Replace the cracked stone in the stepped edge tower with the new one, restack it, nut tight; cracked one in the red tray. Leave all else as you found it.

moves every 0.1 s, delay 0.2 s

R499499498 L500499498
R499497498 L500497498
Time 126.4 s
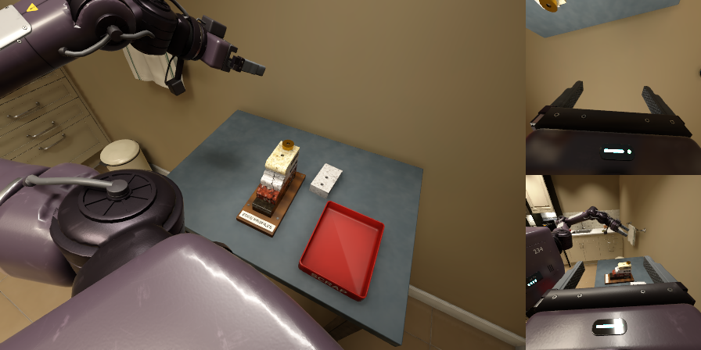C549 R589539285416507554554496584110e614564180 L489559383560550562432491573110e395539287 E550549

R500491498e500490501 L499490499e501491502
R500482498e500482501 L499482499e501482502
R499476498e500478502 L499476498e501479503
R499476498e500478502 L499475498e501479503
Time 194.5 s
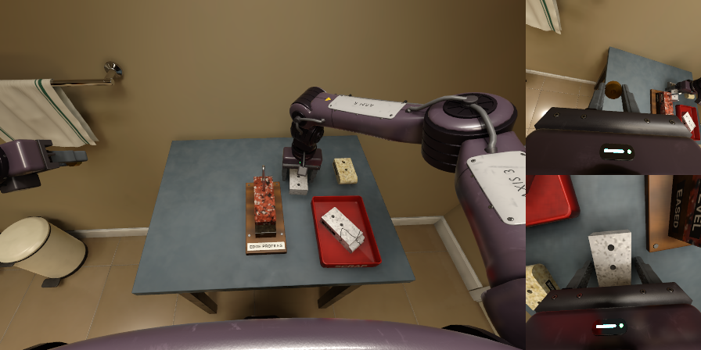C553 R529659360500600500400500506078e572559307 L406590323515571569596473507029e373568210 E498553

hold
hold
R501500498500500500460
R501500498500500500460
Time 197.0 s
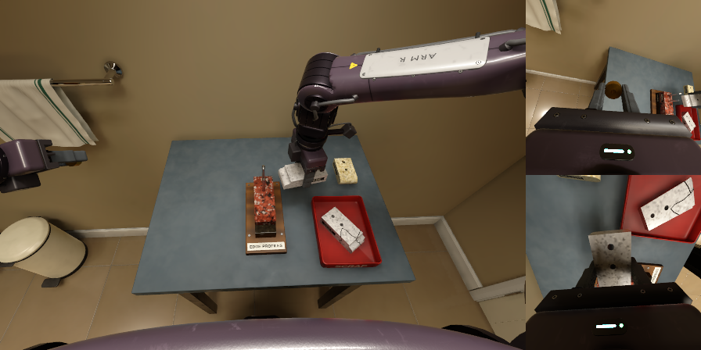C553 R527628340500600500544500410056e581525300 L406590323515571569596473507029e373568210 E498553

R500487486500461500500e499485493
R499488486500462501500e502490494
R499488486500462501500e504496496
R500488487500464500500
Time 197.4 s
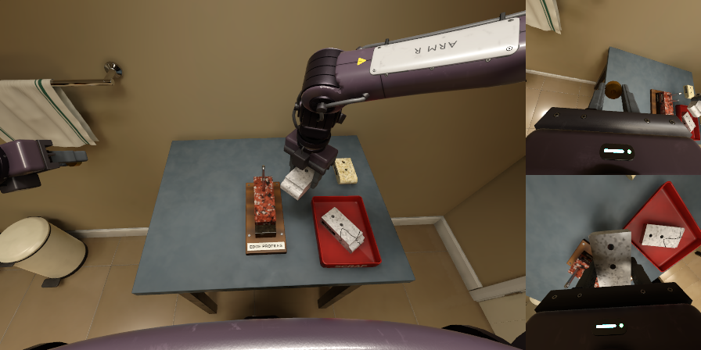C553 R526623334500600500587500451056e582519297 L406590323515571569596473507029e373567211 E498553

R500489488500468500500
R500491490500476500500
R500494493500485500500
R501496497500493500500
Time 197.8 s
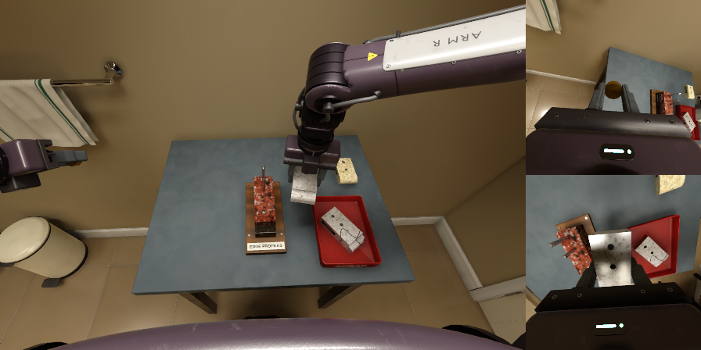C553 R525619330500600500600500494056e584516294 L406590323515571569596473507029e373567211 E498553

R501497499500497500500
R501498499
hold
hold
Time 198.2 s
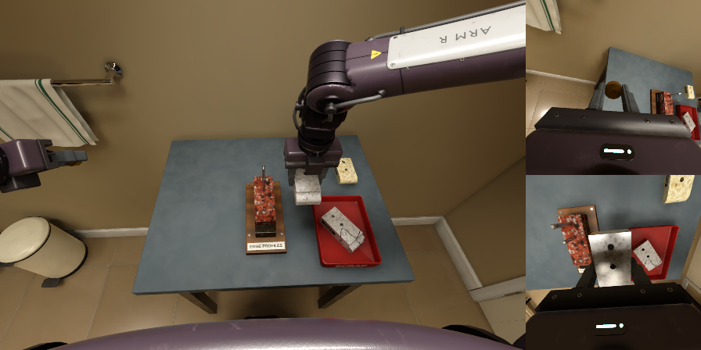C553 R525618329500600500600500505056e583515294 L406590323515571569596473507029e373567211 E498553

R495498500
R487498503501500500500
R476498506502500499500
R468499508
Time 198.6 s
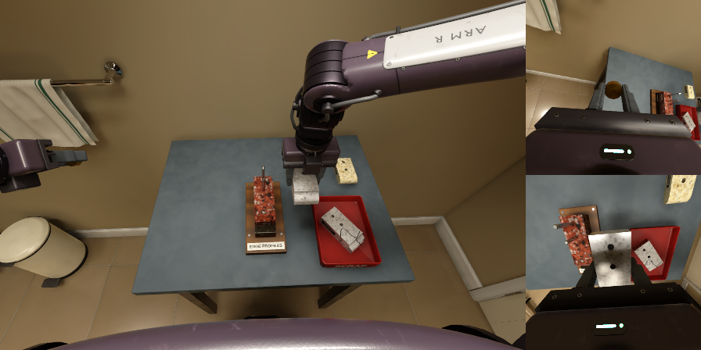C553 R522618329500600500600500504056e581516295 L406590323515571569596473507029e373567211 E498553

R463499509502500499500e462501511
R464498508502500499500e461501508
R471498506
R480500504501500500500
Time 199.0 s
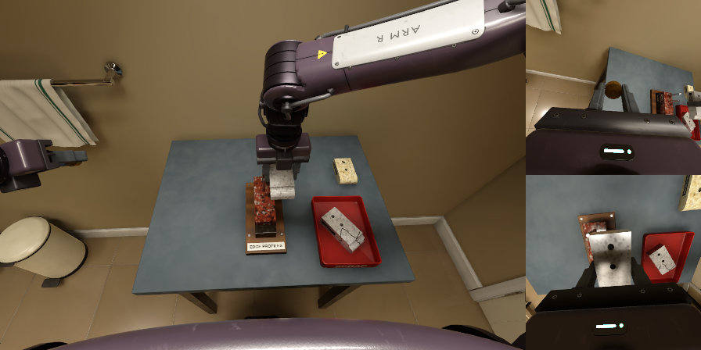C553 R507619334502600503600497504056e566516299 L406590323515571569596473507029e373567210 E498553

R491502502501500500500
R498504500
hold
hold
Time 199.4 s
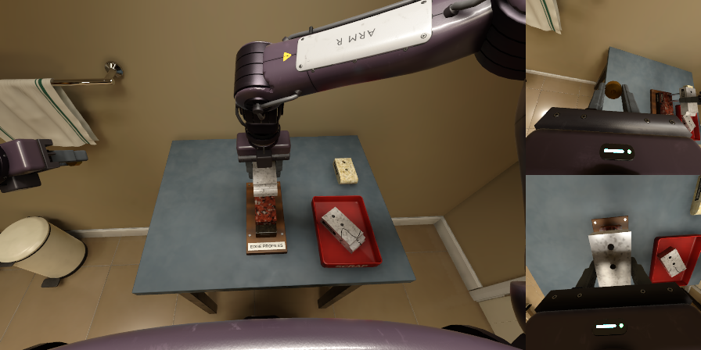C553 R501620335503600503600497504056e560518301 L407590323515571569596473507029e373567211 E498553

hold
R501502498
R501507498
R502509499
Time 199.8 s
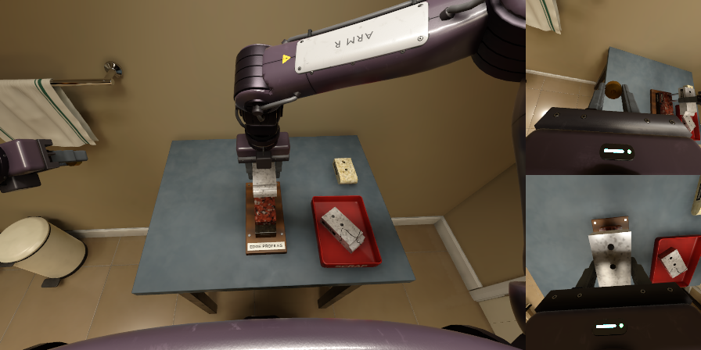C553 R501621335503600504600497504056e560519301 L407590323515571569596473507029e373567211 E498553

R502508499
R501506498
R501504498
hold
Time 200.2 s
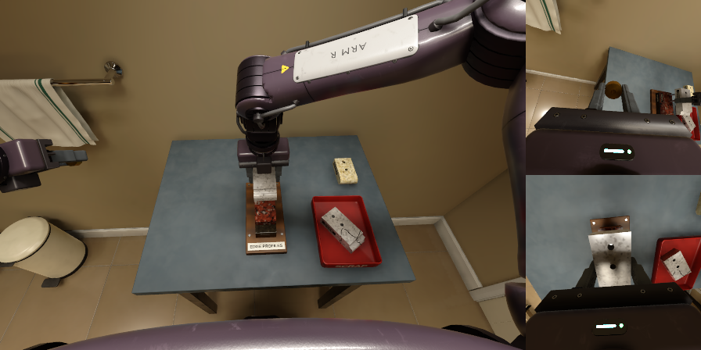C553 R501626335503600503600497504056e559521302 L407590323515571569596473507029e373567211 E498553

R501498499
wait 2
R501503499498500502500
R501509499497500503500
R502515499498500502500
